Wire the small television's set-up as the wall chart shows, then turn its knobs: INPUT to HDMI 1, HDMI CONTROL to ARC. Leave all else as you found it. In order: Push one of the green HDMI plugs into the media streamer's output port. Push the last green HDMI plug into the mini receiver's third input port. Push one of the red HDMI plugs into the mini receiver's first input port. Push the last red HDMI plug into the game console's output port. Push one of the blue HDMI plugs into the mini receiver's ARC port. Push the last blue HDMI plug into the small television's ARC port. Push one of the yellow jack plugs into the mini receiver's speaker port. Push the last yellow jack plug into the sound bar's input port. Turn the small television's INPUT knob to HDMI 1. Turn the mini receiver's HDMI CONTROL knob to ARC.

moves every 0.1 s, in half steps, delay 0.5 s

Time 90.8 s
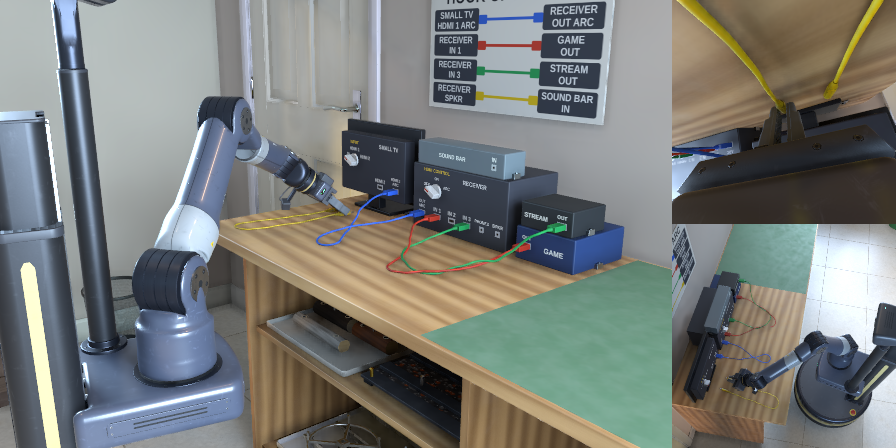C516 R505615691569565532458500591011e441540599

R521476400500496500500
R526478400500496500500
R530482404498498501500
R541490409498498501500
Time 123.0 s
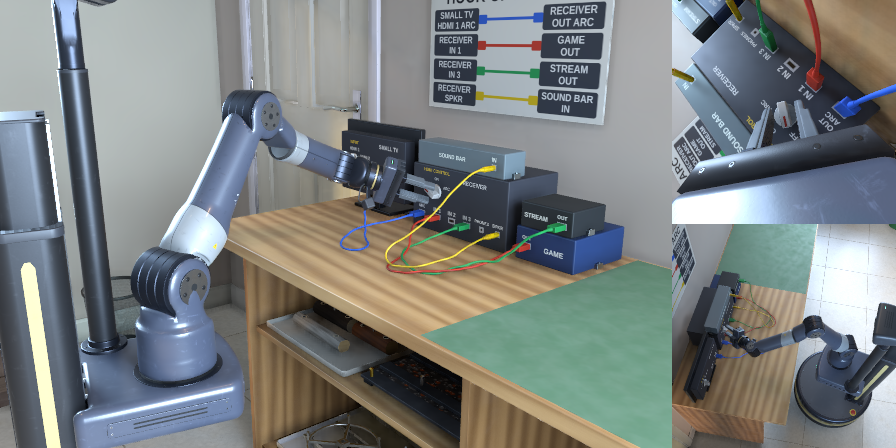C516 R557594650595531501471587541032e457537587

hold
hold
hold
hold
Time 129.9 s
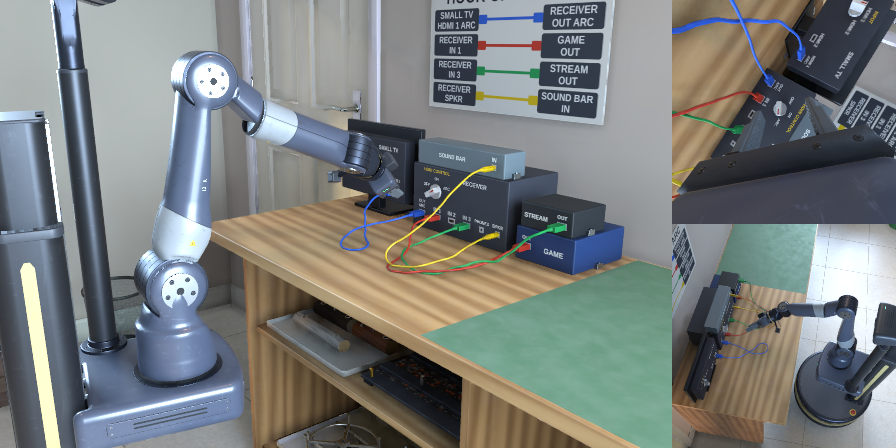C516 R531582631540544580459430559060e442517548

hold
hold
hold
hold
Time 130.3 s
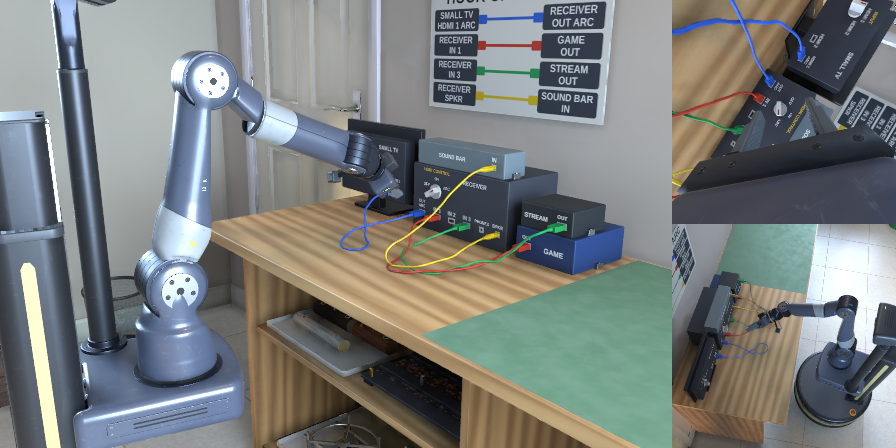C516 R531582631540544580459430559060e442517548

hold
hold
hold
hold
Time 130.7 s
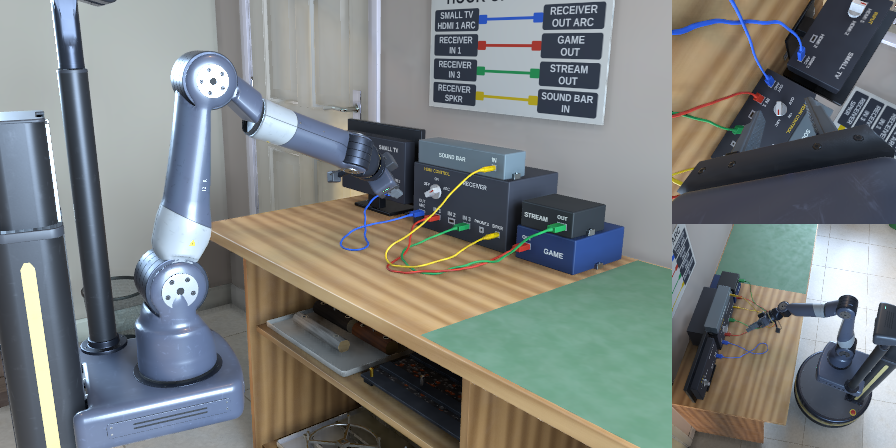C516 R531582631540544580459430559060e442517548

done
